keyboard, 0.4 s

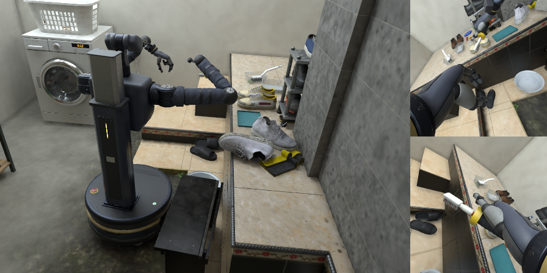R 84 732 1861, 15 98 14, 60 -20 77, 0, tips 65 96 79, 22 51 88, 5 47 83, -12 45 78, -29 46 70. L -223 708 1958, 15 98 -14, -99 14 -5, 34, tips 15 -22 124, 24 -71 126, 7 -71 125, -10 -40 66, -21 -39 60. Base. Camera 1564, 3 53 85, 100 -6 0

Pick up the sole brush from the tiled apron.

L> x1 B 12 0 1.4
